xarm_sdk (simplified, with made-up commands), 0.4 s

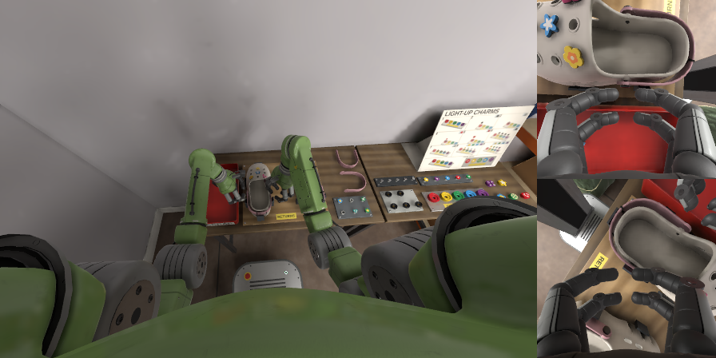R 416 -64 95, -18 24 -95, 81 59 0, 15, tips 19 -17 129, 18 14 128, -18 14 128, -18 -14 128. L 442 86 73, -6 -38 -92, -100 -2 7, 19, tips 19 18 131, 18 -18 130, -18 -18 131, -18 18 131. Base. Head -5 60. Camera 99 -6 780, 50 -4 -87, -9 -100 0
right.set_servo_cartesian([415.8, -64.2, 95.0, 179.9, -17.4, 126.4])
right.set_gripper_position(104)
right.move_thumb(18.7, -17.1, 129.0)
right.move_index(18.4, 14.3, 128.2)
right.move_middle(-18.4, 14.0, 128.5)
right.move_ring(-18.4, -14.4, 128.2)
left.set_servo_cartesian([441.9, 85.8, 73.2, 175.7, -21.9, -87.5])
left.set_gripper_position(130)
left.move_thumb(18.9, 17.7, 130.6)
left.move_index(18.4, -17.6, 130.3)
left.move_middle(-18.4, -17.5, 130.7)
left.move_ring(-18.4, 17.5, 130.7)
base.move(0.0, 0.0, 0.0)
head.move(-4.9, 60.0)

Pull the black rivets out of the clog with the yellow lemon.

right.set_servo_cartesian([443.0, -81.5, 89.8, 189.4, -22.9, 94.5])
right.set_gripper_position(129)
right.move_thumb(18.7, -17.4, 130.6)
right.move_index(18.4, 17.8, 130.6)
right.move_middle(-18.4, 17.5, 130.9)
right.move_ring(-18.4, -17.8, 130.7)
left.set_servo_cartesian([442.1, 85.9, 73.1, 175.7, -22.0, -87.5])
left.set_gripper_position(132)
left.move_thumb(18.9, 17.8, 130.7)
left.move_index(18.4, -17.8, 130.4)
left.move_middle(-18.4, -17.8, 130.8)
left.move_ring(-18.4, 17.8, 130.9)
base.move(0.0, 0.2, 0.0)
head.move(-4.8, 59.9)
